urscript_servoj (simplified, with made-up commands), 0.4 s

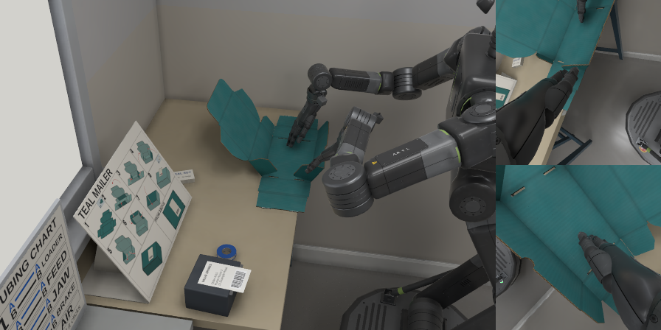R joints 35 33 -34 87 43 -95 8, 445 -260 868, -49 -16 -86, 82 26 -52, 30, tips 55 104 74, 27 144 97, 4 153 102, -17 145 98, -40 123 85. L joints 68 32 -91 123 48 -80 63, 325 44 933, -24 14 -96, -84 47 27, 30, tips 55 -104 74, 27 -143 97, 4 -153 102, -17 -142 101, -39 -120 88. Torso joints 388. Base. Camera 213 1345 1901, 23 -78 -59, -96 -29 1
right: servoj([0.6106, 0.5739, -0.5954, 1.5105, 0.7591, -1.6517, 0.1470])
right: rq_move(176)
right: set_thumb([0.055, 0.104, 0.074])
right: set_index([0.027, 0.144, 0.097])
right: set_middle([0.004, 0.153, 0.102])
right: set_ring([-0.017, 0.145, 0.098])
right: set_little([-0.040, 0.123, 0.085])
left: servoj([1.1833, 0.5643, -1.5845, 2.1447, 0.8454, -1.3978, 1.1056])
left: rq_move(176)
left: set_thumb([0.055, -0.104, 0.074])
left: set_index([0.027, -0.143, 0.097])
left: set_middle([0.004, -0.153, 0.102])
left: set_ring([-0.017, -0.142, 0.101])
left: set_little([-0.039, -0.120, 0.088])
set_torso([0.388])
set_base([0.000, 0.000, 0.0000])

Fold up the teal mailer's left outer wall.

right: servoj([0.6270, 0.5573, -0.6148, 1.4584, 0.7653, -1.6872, 0.1377])
right: rq_move(217)
right: set_middle([0.003, 0.141, 0.113])
right: set_little([-0.040, 0.122, 0.085])
left: servoj([0.9621, 0.6901, -1.7241, 2.2805, 0.2464, -1.3200, 1.3560])
left: rq_move(174)
left: set_thumb([0.056, -0.104, 0.075])
left: set_index([0.026, -0.144, 0.097])
left: set_middle([0.004, -0.154, 0.101])
left: set_ring([-0.018, -0.145, 0.097])
left: set_little([-0.040, -0.123, 0.085])
set_torso([0.387])
set_base([0.000, 0.000, -0.0002])
